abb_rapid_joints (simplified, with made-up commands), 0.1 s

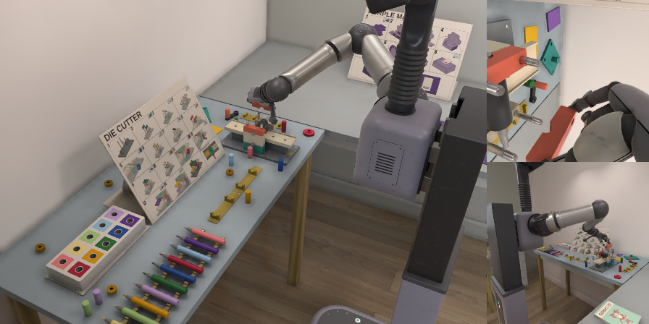R joints 115 51 53 115 -138 -84 54, 526 -257 160, 4 -71 -71, 100 5 0, 46, tips 14 -1 105, 12 78 106, 5 38 53, -8 36 46. Torso joints 763. Base. Camera -120 1081 1007, 38 -71 -59, -88 -47 0
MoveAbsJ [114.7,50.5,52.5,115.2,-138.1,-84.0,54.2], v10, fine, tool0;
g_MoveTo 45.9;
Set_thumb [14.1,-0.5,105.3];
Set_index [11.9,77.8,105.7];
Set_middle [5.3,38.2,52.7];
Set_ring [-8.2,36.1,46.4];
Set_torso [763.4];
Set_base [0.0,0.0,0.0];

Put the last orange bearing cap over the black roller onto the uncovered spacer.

MoveAbsJ [113.5,52.3,52.8,114.2,-139.0,-84.7,53.8], v150, fine, tool0;
g_MoveTo 30.7;
Set_thumb [14.8,18.4,106.1];
Set_index [13.9,58.7,105.9];
Set_middle [5.4,38.2,52.6];
Set_ring [-8.2,36.1,46.3];
Set_base [0.2,0.2,0.0];
